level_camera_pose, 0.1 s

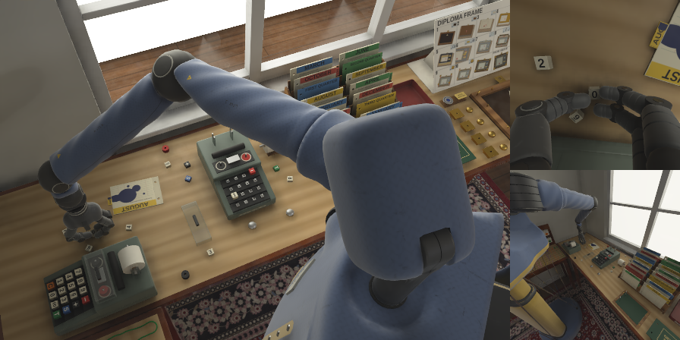R -481 1345 608, 0 100 0, 87 0 49, 8, tips 0 -19 159, 15 15 160, -15 8 159. Base. Camera 1357, 3 84 54, 100 -3 0
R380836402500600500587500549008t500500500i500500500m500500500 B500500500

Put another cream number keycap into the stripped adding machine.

R380835402500600500587500549000t500504497i500496498
